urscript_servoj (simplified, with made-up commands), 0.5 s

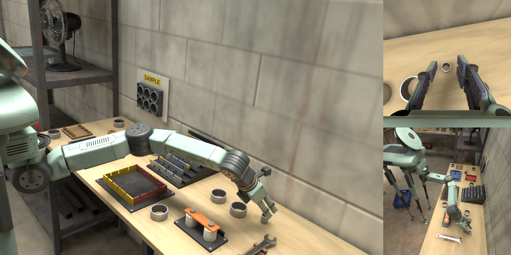R joints 17 104 93 64 113 80 -71, 785 -522 66, 61 -14 -78, -22 -98 0, 42. Torso joints 574. Camera -44 -997 697, 65 67 -37, 74 -67 7
servoj([0.3038, 1.8131, 1.6145, 1.1229, 1.9745, 1.3986, -1.2440])
rq_move(166)
set_torso([0.574])

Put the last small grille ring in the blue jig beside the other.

servoj([0.2989, 1.7851, 1.6319, 1.1248, 1.9943, 1.3697, -1.2550])
